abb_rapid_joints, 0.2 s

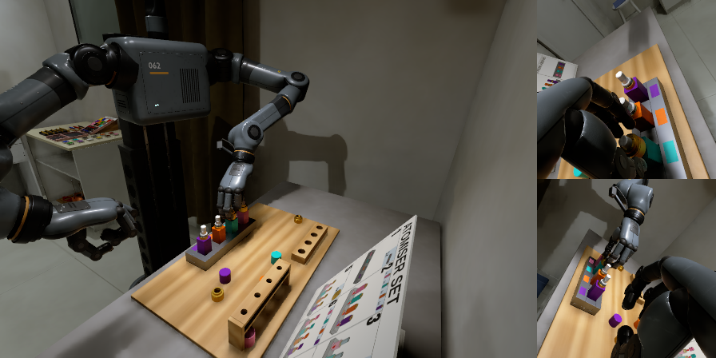R joints 8 60 3 91 117 -92 -79, 470 -355 181, 1 34 -94, 4 94 34, 9, tips 18 28 107, 25 64 109, 6 44 75, -13 40 67. L joints 67 49 -96 121 37 -38 44, 433 -52 110, 0 1 -100, -44 90 1, 35, tips 17 -21 124, 26 -72 125, 6 -72 125, -13 -40 67. Torso joints 708. Camera 925 -482 493, -58 70 -40, 76 65 4
T_ROB_R: MoveAbsJ [7.9,59.8,2.5,90.9,116.7,-92.1,-79.2], vmax, fine, tool0;
T_ROB_R: g_MoveTo 8.9;
T_ROB_R: Set_thumb [17.6,28.3,107.1];
T_ROB_R: Set_index [25.5,63.8,108.7];
T_ROB_R: Set_middle [5.6,43.6,74.9];
T_ROB_R: Set_ring [-13.1,39.9,66.7];
T_ROB_L: MoveAbsJ [66.7,48.5,-95.5,120.7,36.9,-38.0,44.0], vmax, fine, tool0;
T_ROB_L: g_MoveTo 34.7;
T_ROB_L: Set_thumb [17.0,-21.0,123.9];
T_ROB_L: Set_index [25.8,-72.3,124.9];
T_ROB_L: Set_middle [5.6,-72.1,124.5];
T_ROB_L: Set_ring [-13.1,-40.4,66.6];
Set_torso [707.9];

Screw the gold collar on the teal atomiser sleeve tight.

T_ROB_R: MoveAbsJ [8.0,59.9,2.6,90.9,116.8,-92.2,-79.1], vmax, fine, tool0;
T_ROB_R: Set_thumb [17.7,28.2,107.1];
T_ROB_R: Set_index [25.0,63.4,108.6];
T_ROB_R: Set_middle [5.6,43.7,74.5];
T_ROB_R: Set_ring [-13.3,39.9,66.1];
T_ROB_L: MoveAbsJ [56.9,43.9,-89.7,122.4,20.3,-59.5,69.9], vmax, fine, tool0;
T_ROB_L: g_MoveTo 35.0;
T_ROB_L: Set_thumb [16.9,-21.1,123.9];
T_ROB_L: Set_index [26.1,-72.3,124.9];
T_ROB_L: Set_ring [-13.2,-40.4,66.7];
Set_torso [706.1];
